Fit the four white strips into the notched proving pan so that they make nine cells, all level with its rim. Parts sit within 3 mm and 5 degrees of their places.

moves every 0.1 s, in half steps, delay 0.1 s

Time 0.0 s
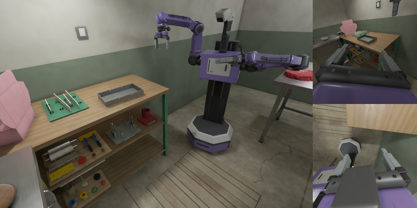C530 R514552573500600500415500552094e590517602 L608564507400507503505533594094e746570504

hold
B502500501
B506500503
B513500506
B520500510
B527500513
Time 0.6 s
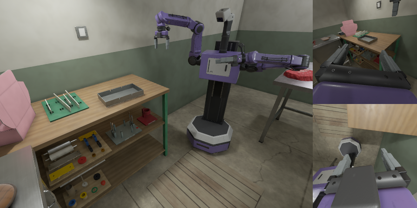C530 R513551569499600499414500551094e587517597 L607563504400506502504534594094e744570500

B532501515
B538501515
B544501515
B549501516
B553501519
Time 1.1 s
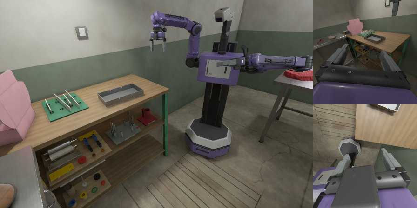C530 R503552541500600500411500546094e576518573 L602563482400507495498534594094e739570487

B558501521
B562501524
R496504494 B565501526
B568502527
L502502497 B570502528
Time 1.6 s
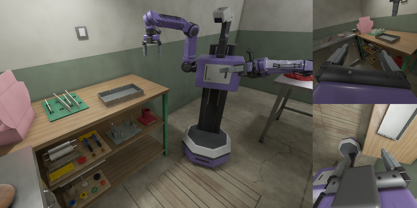C530 R494552497500600500407500538094e563518536 L597564448401507486489533594094e733570465

B572502528
B574502528
B574502528
B575501526
B575502528
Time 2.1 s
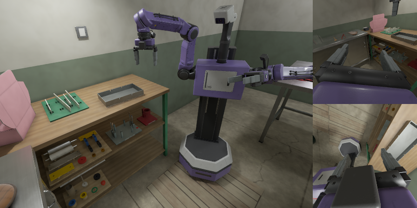C530 R487553444500600501404500528094e552518493 L595564405403507476480533592094e729570440

B572502530
B569502528
B567502526
B564502525
B561501523
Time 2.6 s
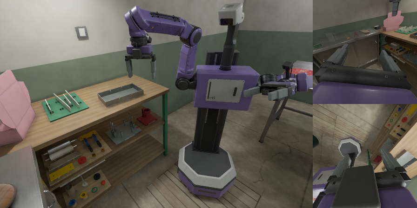C530 R487552395500600500402500517094e547517451 L598564369406507466470533589094e728571417

B557501521
B553501521
B548501520
B543501517
R500502503 L499502501 B537501514
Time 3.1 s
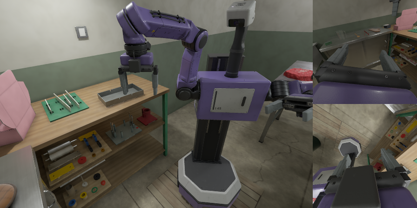C530 R490552356500600500400500509094e545517419 L603564339409507459463533587094e729571399

B531501511
B525501509
B518501506
B512500504
hold
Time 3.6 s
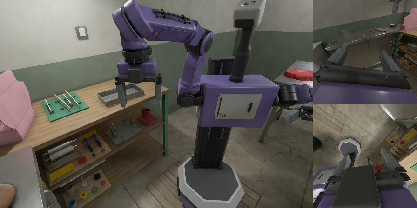C530 R491552344500600500400500507094e545517405 L605564329410507456461533586094e729571390

B502500500
B501500496
B503500491
B505500485
B506500480
